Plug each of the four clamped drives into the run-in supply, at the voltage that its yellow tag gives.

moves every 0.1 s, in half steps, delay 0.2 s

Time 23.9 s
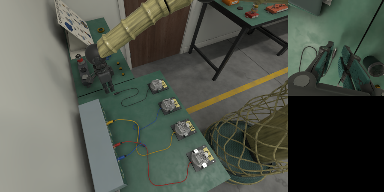C557 R450660367501600500454500589022e556549393

hold
R509508505
R523518512
R533532518
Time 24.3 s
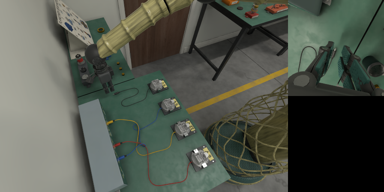C557 R451660367500600500454500589022e556548393

R540544524499502502500
R538552523
R526550514e503516524
R515542506e497526510
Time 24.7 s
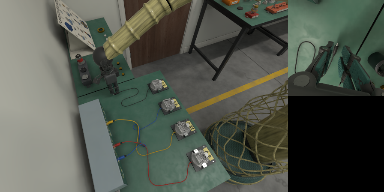C557 R458668372500600500455500589022e557546400

R505530503
R500514500
hold
hold
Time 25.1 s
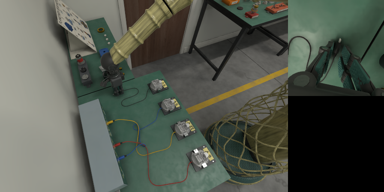C557 R461676373500600500455500589022e556550401

hold
R501502498500500500490
R501500498500500500490
R500500500500500500490
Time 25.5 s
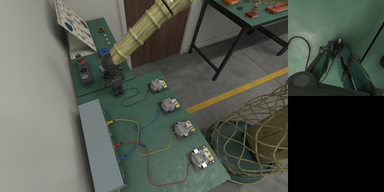C557 R461677373500600500455500589020e556550401

R500500500500500500494
R500500500500500500488
hold
hold
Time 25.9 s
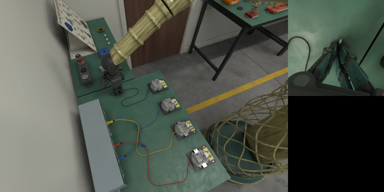C557 R461677373500600500455500589010e556550401

hold
R502476501
R502450496
R504426484500502500500
R510422465
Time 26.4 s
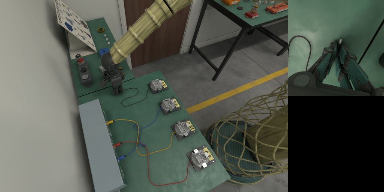C557 R461672373499600500455500589010e557545401

R514442435501502498500
R520472408501502498500e501472460
R522492400501504498500
R523498399
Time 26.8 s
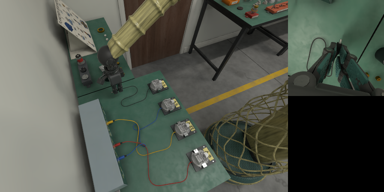C557 R464660359500600500456500590010e558534396

R525500400500502500500
R523500399499502502500
R521498398499504502500
R523500399
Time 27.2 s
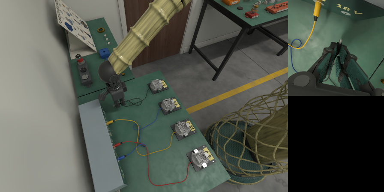C557 R469659337500600500458500591010e557532382

R521506402498502499500e499512443
R514514407498502499500e500524445
R502528433e497538455
R492536459
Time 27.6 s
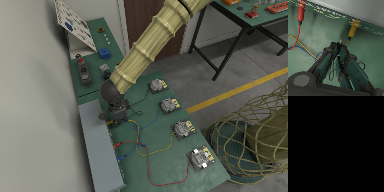C557 R473661315500600500460500592010e558534368

R485524481
R486506492
R492498498
hold
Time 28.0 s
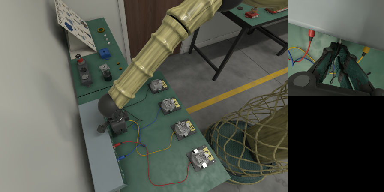C557 R471666310500600500460500592010e557542363

hold
hold
R493498496
R488496493
R484498491
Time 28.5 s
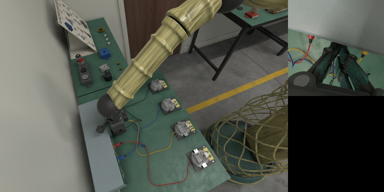C557 R470666309500600500460500592010e557543363

R483500493
R482500491
R482500491
R483500493
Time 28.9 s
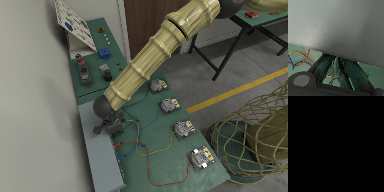C557 R467666308501600500460500592010e557547360

hold
hold
R498500499
R502500501
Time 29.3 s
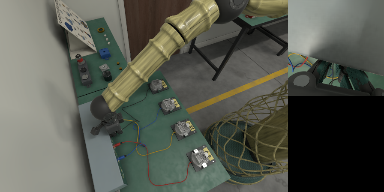C557 R466666308501600500460500592010e557549360

R504500502
hold
hold
R503498499501500498540
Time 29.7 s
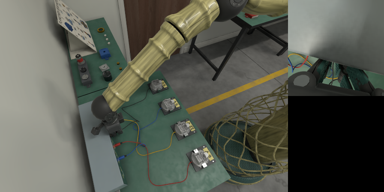C557 R466666308500600500460500592010e557547360

R503498499501500498540
R502500501500500500540
R500500500500500500537
hold
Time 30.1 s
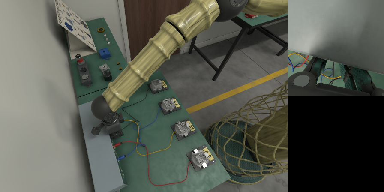C557 R467666308500600500460500592053e557547360

hold
hold
hold
R511478506
R524456511
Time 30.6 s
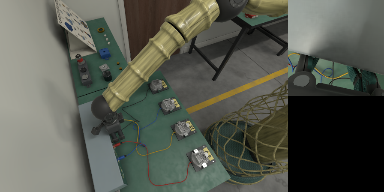C557 R467666308500600500460500592068e557547360

R539438516
R552430521e515400540
R559424525e521394545
R564426525e526398541
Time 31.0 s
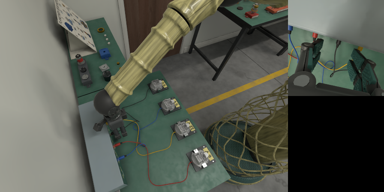C557 R473656310500600500460500592068e559529366

R556434523e527412535
R547446518e522434526
R527470510e514464517
R507492504501500498500e503492506
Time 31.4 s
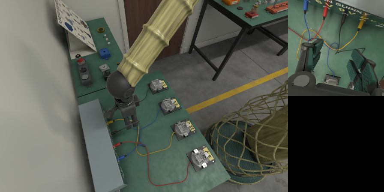C557 R485640316499600500460500592068e565509374

hold
hold
hold
R503498499
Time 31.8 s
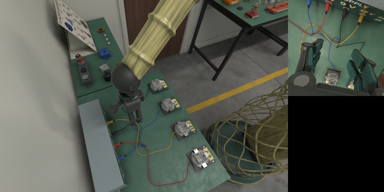C557 R487638317500600500460500592068e565508375

hold
hold
hold
hold
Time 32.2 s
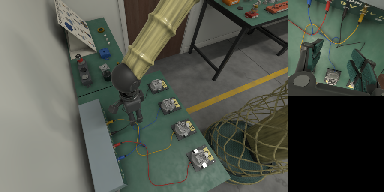C557 R487638317500600500460500592068e565508375

hold
hold
hold
hold
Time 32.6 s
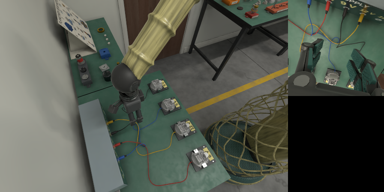C557 R487638317500600500460500592068e565508375

hold
hold
hold
hold
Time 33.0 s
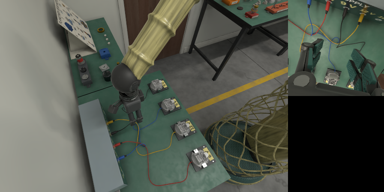C557 R487638317500600500460500592068e565508375

done
